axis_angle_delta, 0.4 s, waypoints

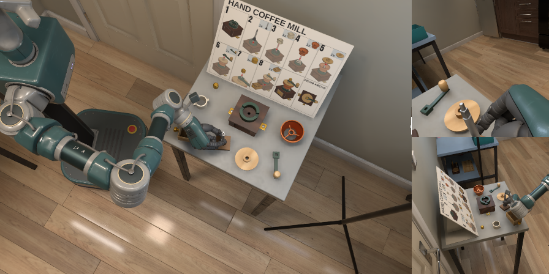R 594 -59 65, 73 22 -65, 28 -96 0, 0, tips 15 37 124, 16 57 125, 6 44 70, -10 40 62, -21 40 56. Base. Camera 612 -424 1283, -6 28 -96, 99 15 -2

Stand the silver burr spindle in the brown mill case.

position: 0.9 1.2 3.5; rotation: -0.04 0.02 -1.00 3.0; gripper: 0.0; thumb: 0.1 1.1 -0.3; index: 0.2 -1.0 -0.3; middle: 0.0 0.0 -0.4; ring: 0.0 0.0 -0.4; little: 0.0 0.0 -0.3
base: 0.0 0.0 0.0
